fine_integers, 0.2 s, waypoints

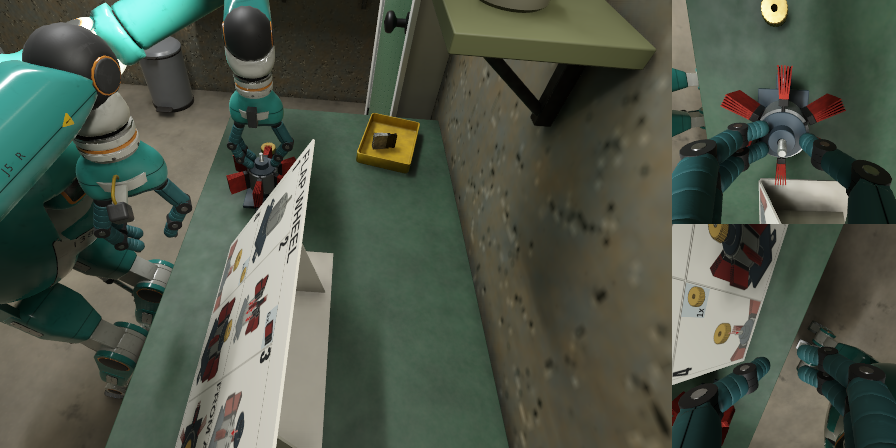R 380 -143 170, -1 0 -100, -87 -48 1, 26, tips 0 -22 145, 12 21 146, -12 21 147. L 461 111 100, 0 0 -100, 100 7 0, 29, tips 0 24 145, 12 -22 146, -12 -22 146. Base. Camera 644 -435 591, -4 64 -77, 99 13 6
38016,-14255,16972,27001,-15915,-44,2591,0,-2218,14532,1152,2075,14623,-1152,2092,14655,46104,11094,10028,21351,22973,-4,2885,0,2353,14516,1151,-2248,14600,-1152,-2235,14610,0,0,0

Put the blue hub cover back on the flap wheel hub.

37971,-14284,16951,27002,-15915,-44,2487,0,-2228,14530,1151,2020,14640,-1151,2102,14650,46097,11094,10043,21469,22846,2,3387,0,2418,14510,1151,-2602,14619,-1151,-2601,14633,-66,-10,1
